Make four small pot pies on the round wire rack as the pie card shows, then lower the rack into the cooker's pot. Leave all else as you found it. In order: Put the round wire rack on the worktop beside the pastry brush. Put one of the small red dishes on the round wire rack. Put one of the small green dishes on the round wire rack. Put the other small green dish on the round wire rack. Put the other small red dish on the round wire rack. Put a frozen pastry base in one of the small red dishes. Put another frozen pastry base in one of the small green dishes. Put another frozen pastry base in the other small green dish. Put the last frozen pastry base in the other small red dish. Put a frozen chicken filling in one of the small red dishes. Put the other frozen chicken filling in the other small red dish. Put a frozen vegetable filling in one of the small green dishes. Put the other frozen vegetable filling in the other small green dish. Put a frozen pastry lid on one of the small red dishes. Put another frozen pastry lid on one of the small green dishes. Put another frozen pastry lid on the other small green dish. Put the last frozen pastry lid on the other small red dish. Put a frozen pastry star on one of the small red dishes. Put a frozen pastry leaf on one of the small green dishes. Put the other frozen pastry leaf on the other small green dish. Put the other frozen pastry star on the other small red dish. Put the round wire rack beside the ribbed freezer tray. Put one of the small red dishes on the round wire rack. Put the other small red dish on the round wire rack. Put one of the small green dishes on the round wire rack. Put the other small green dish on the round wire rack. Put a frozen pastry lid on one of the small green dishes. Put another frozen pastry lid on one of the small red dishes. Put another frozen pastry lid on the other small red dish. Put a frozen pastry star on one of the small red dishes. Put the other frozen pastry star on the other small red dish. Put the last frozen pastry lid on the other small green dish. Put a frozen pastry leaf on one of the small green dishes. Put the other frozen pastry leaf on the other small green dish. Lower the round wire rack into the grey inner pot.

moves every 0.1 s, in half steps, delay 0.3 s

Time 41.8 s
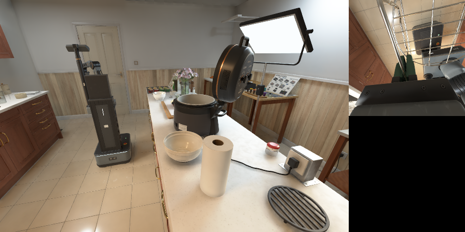C524 R185593785500600500598500521004e253535736

hold
hold
R500492500
R500480500e500482500
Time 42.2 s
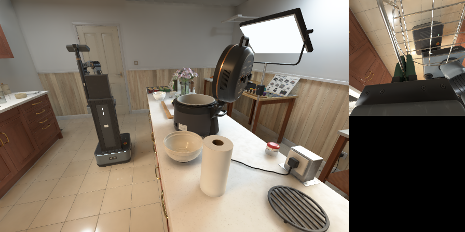C524 R184593786500600500598500521004e253535736

R500466500e500464500
R502452500e500454500
R502444500e500456500
R500448500e500456500
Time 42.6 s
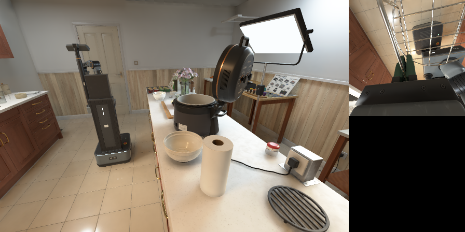C524 R184589786500600500598500521004e253532736

R500454500e500456500
R500456500e500456500
R502454500e500456500
R502454500e500456500
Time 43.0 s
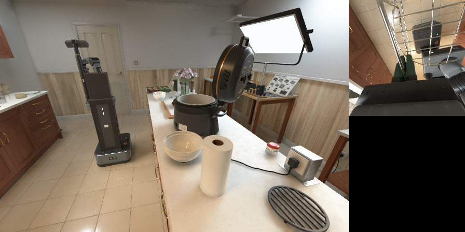C524 R184578786500600500598500521004e253522736

R500456500e500456500
R500466500e500456500
R500480500e500470500
hold
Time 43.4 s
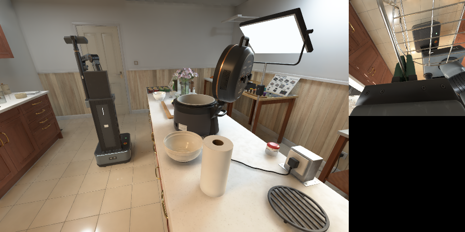C524 R184568786500600500598500521004e253513736

hold
hold
hold
hold
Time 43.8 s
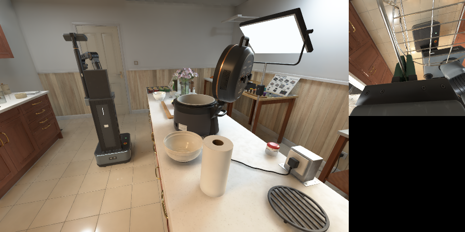C524 R184566786500600500598500521004e253509736

E491499
E471498
E440496
E408494
E379491
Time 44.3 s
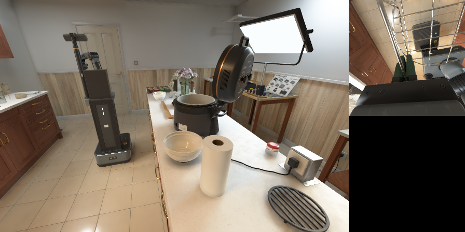C524 R184566786500600500598500521004e253509736

E358490
E346489
E345489
E356490
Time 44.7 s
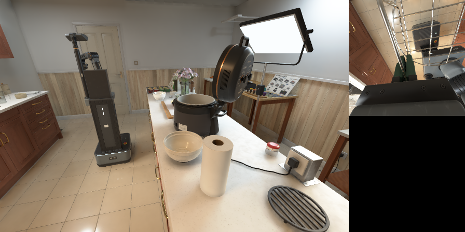C524 R184566786500600500598500521004e253509736

E376492
E406494
E441496
hold
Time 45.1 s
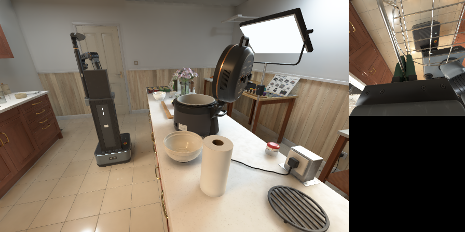C524 R184566786500600500598500521004e253509736

hold
hold
hold
hold
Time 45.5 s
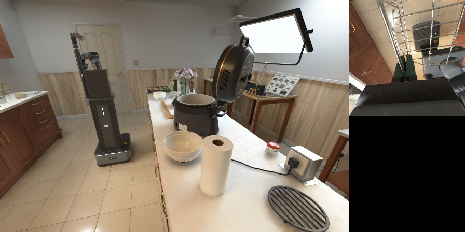C524 R184566786500600500598500521004e253509736

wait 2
B505500494
B514500482
B525499467
R501502507 B535498452
B543498441
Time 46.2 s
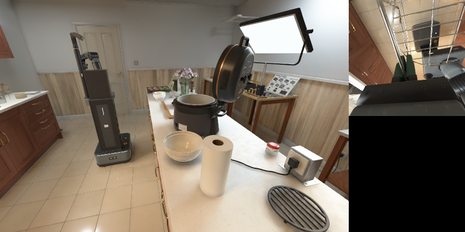C524 R185566787500600500598500520004e253509739

B549497434
R502498501 B554496428
R503498503 B556496425
B555496429
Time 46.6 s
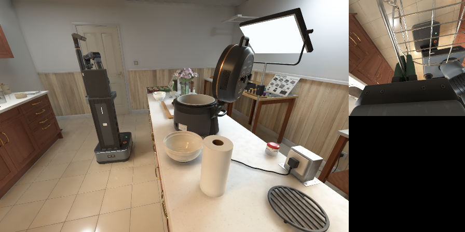C524 R194566815500600500600500506004e255509759

B552497433
B546497440
B538498451
R500496496 B528499464
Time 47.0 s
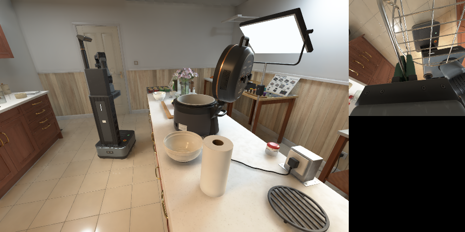C524 R216566854500600500599500484004e263509785

R498496494 B517499479
B507500491
B503500493
R498498498 B505499486
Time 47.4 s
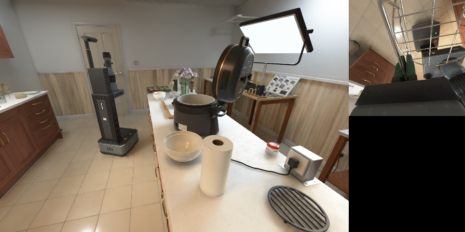C524 R234566875500600500596500471004e269509798

B509499474
R504500504 B513499465
B516499457
B520499450
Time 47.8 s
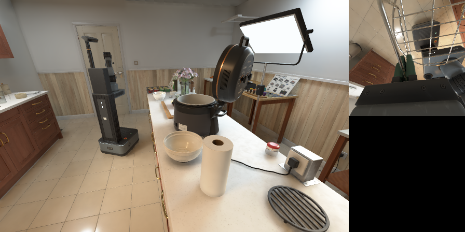C524 R237566877500600500595500467004e271509800

B523498443
R503500503 B525498436
B527498431
R502498499 B530498427
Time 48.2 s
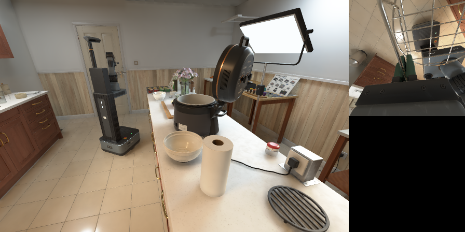C524 R256566889500600500589500455004e279509808

B531497424
B532497419
B532497419
B533497419
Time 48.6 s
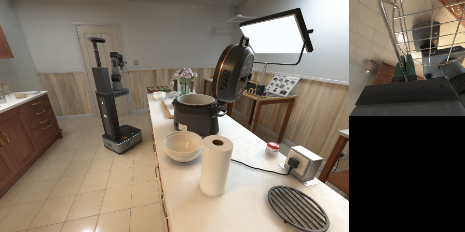C524 R287566901500600500578500437004e293509818

R502498499 B533497418
B532497420
B530497423
B529497427
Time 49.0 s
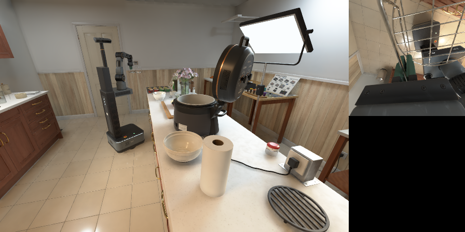C524 R325566907500600500560500420004e311509824

B527498432
B525498437
B522498444
R498498499 B520498450
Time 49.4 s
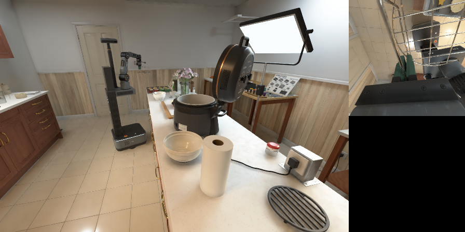C524 R362566904500600500540500409004e328509826

B516498460
B513499468
R496498500 B509499477
B505499485
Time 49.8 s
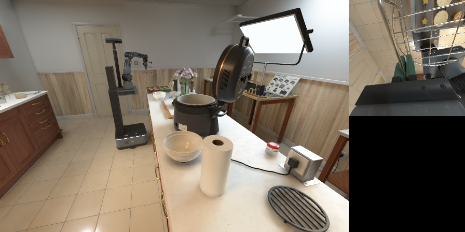C524 R387566896500600500525500403004e340509826

R497498501
hold
hold
hold
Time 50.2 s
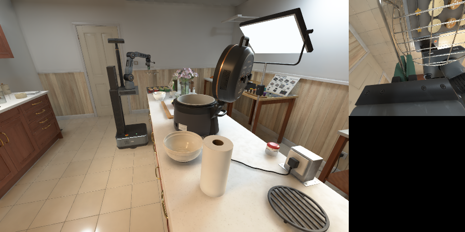C524 R395566893500600500520500402004e343509825

B500500500 E503501
E519505
E547511
E582519
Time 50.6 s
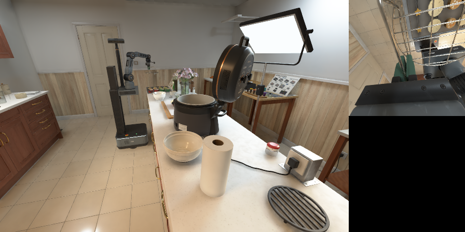C524 R394566893500600500519500402004e343509825

E613526
E633532
E641534
E633532
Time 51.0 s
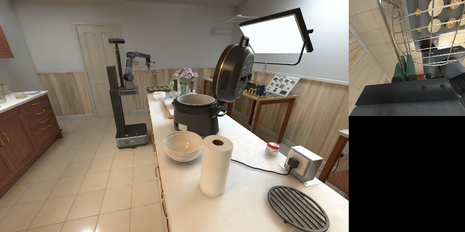C524 R394566893500600500519500402004e343509825

E612526
E579518
hold
hold
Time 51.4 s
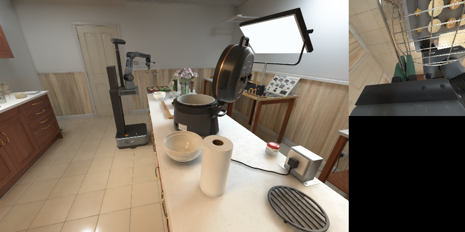C524 R394566893500600500520500402004e343509825

hold
hold
hold
hold
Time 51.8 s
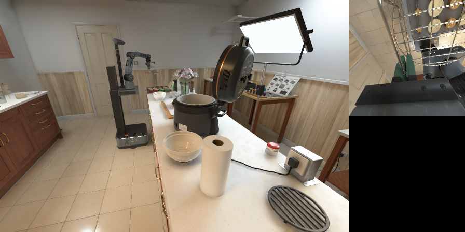C524 R394566893500600500519500402004e343509825

hold
R507504481
R516510459
R524514435
R532518422
R536522411498500498500
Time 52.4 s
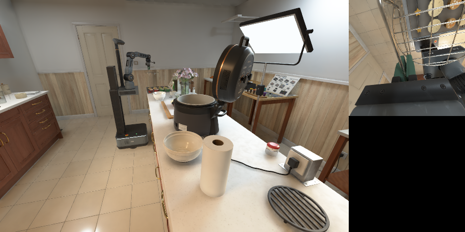C524 R395567891500600500520500402004e343509823

R537526403
R538528399498500498500
R540526398
R540526398
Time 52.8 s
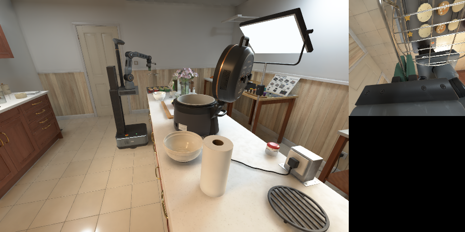C524 R402572874500600501520501402004e340507816

R540528398498500498500
R540528398
R541530400498498498500
R541532400
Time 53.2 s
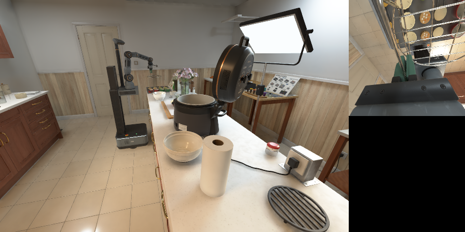C524 R410578852500600501520501402004e338506812

R540532398
R540532398
R541534400
R541534400497500496500
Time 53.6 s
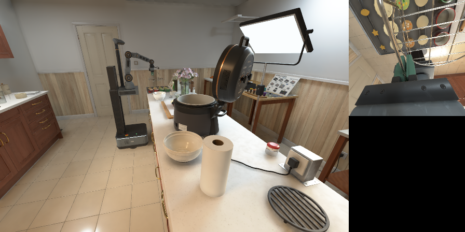C524 R418585831500600502521502402004e341507810

R541536400
R539538401
R539540405
R535538415
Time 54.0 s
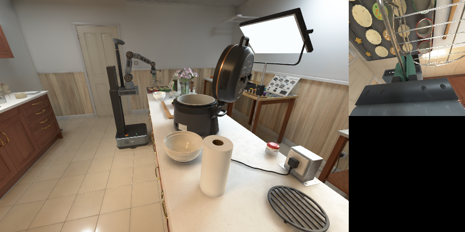C524 R426592810501600502521502402004e349508808

R531536426
R525530441498498498500
R520522458
R511512478
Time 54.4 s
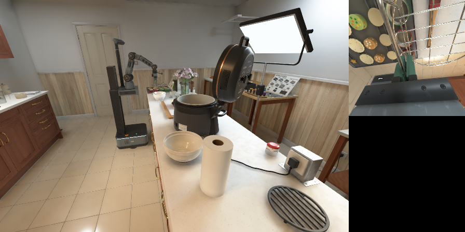C524 R433601791501600502521502402004e359512803

hold
hold
R502498500
R502500500
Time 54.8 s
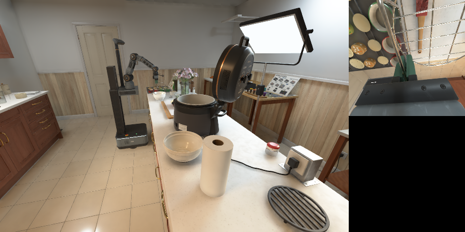C524 R436605784501600502522501403004e363514800

R502508498
R500520498
R501530496
R501538494498500500500
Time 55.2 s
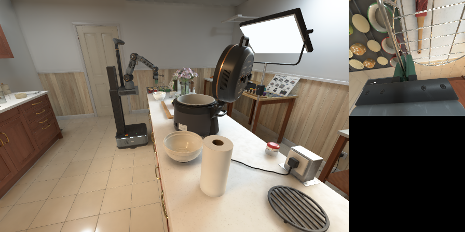C524 R436606784501600501522501403004e364514800

R502544488
R502546486
R502546488
R501544492
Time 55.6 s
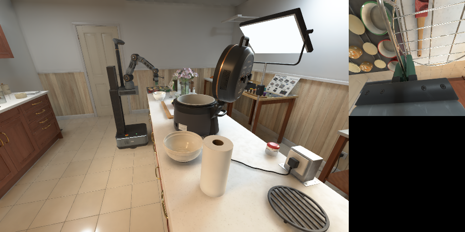C524 R437614782501600501522501403004e368516799

R501538496
R500530498
R500522500
R500516500
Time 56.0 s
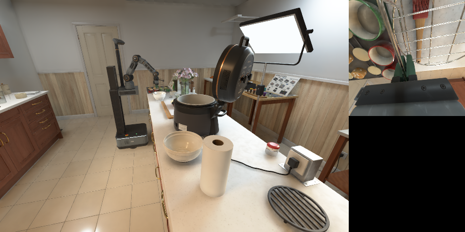C524 R437623780500600501522501403004e373519797

R500508500500500500500
R500508500
hold
hold
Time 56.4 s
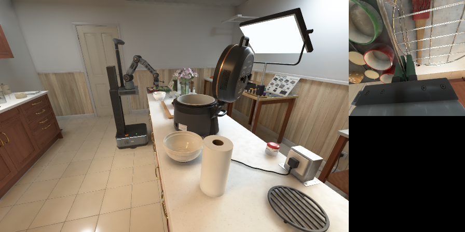C524 R437626780501600500522500403004e374520797

R500508500502500500512
R500504500502500500540
R500492500502500500540
R498476500502500500540
R500454500500500500540
R498444500500500500540
R501444504500500500540
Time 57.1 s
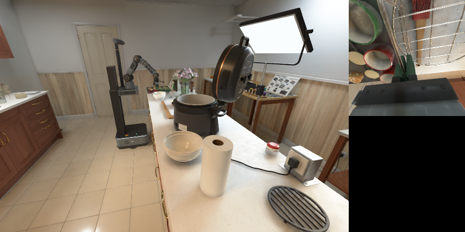C524 R437625780500600501522501403008e373520797

R498450511500496500540
R492464536500486500540
R486476563500476500540
R483488580500470502500
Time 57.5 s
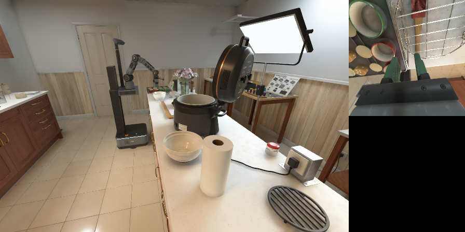C524 R437614781500600500523500403044e368516799

R482502578500470502500
R489536555500478500500
R494562527502488500500
R499566508
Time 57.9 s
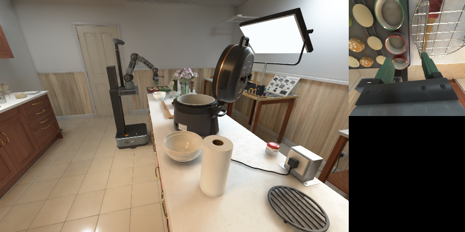C524 R434609794500600500539500408073e363513804

R500552502
R498528500
hold
R500500500
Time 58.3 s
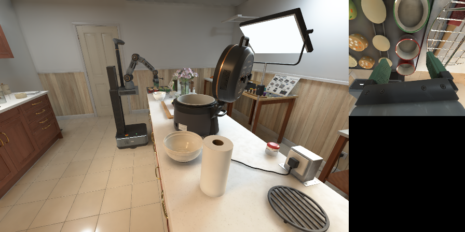C524 R433621799500600501547501412084e369516805

hold
R502502500
R504516497
R504532497
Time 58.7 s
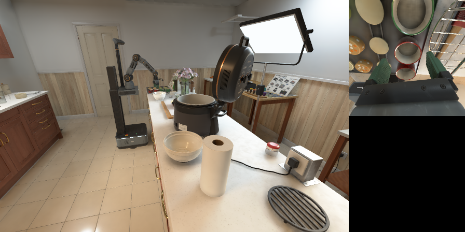C524 R433623799500600501547501411084e369516805

R504538499498500500500
R502534500
R500526500
R500518500
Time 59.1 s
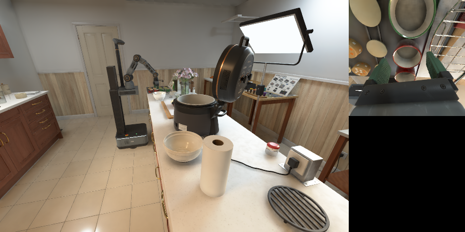C524 R433628799500600500547501411084e373519804

hold
hold
hold
R500500500500500500482
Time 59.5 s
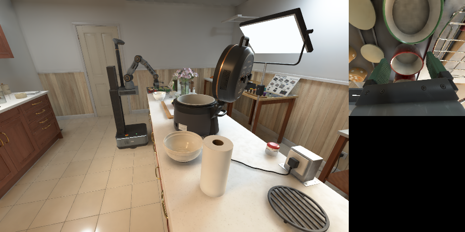C524 R433633799500600500547500412084e376520804

hold
hold
hold
hold
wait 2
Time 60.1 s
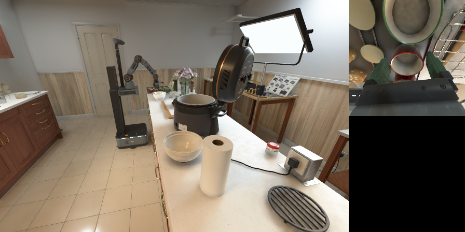C524 R433633799500600500547500412075e376520804

hold
R500488500
R500468500
R500442500
R498418500
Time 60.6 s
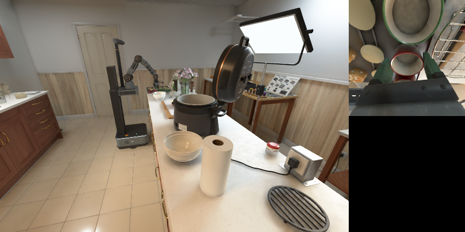C524 R433632799500600500547500412070e375520804

R503402493500498500500
R510394484500494500500
R523404466500484500500
R538426445500474500500
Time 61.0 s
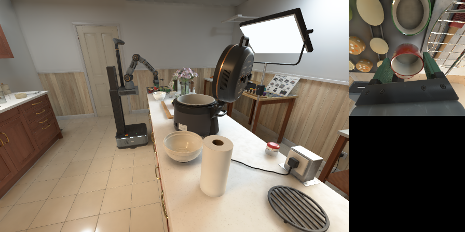C524 R434616799500600500547500412070e366515805

R549454429500466500500
R556482420500462500500
R558504418500462500500
R558520420500462500500
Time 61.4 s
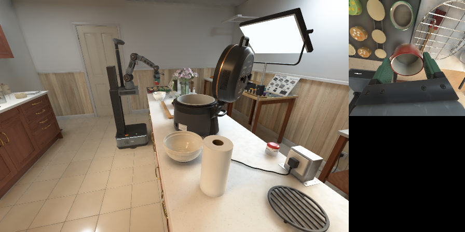C524 R441600788500600500562500421070e365514802

R556528420498462498500
R556530418498462498500
R556532420500462498500
R556536422500462498500
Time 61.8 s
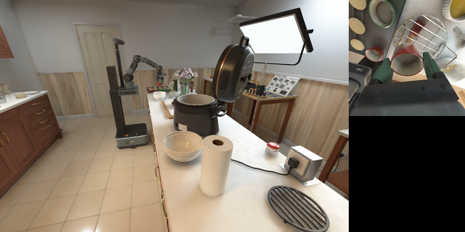C524 R453603771499600501581501442070e377523794

R546538434500468498500
R533538452498478498500
R520530472498488500500
hold
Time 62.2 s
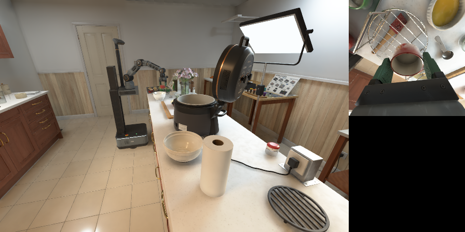C524 R464610755500600501594501465070e388536785

R502502500500498498500
hold
R500500500500500500500
hold
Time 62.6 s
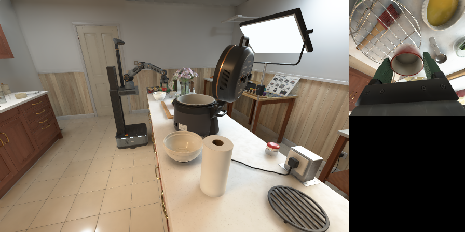C524 R466614751500600500596500471070e391541783

hold
R498510502
R496524503
R496544503
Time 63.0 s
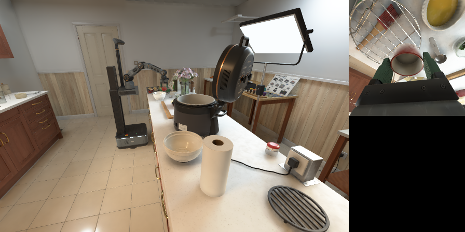C524 R466614751500600500596500471070e391541783

R496556501
R498552500
R498536500
R500522500
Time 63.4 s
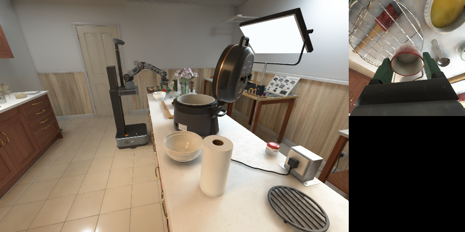C524 R465622752500600500596500471070e392543783

R500512500500500500510
R500506500500500500508
hold
hold
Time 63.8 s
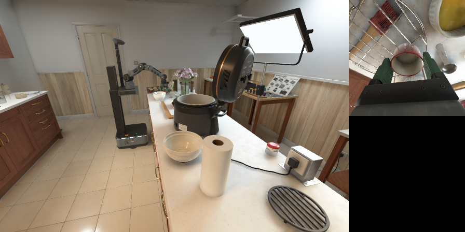C524 R465628752500600500596500471070e393545782

R500496500
R500474502
R499448508
R493430532
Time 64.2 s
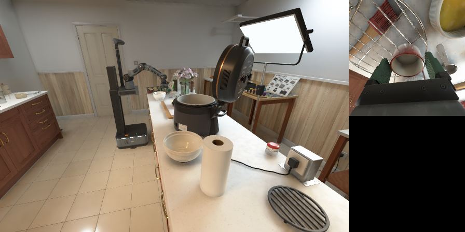C524 R465628752500600500596500471078e393545782

R487428557
R483442582
R479460599500500500503
R477478605
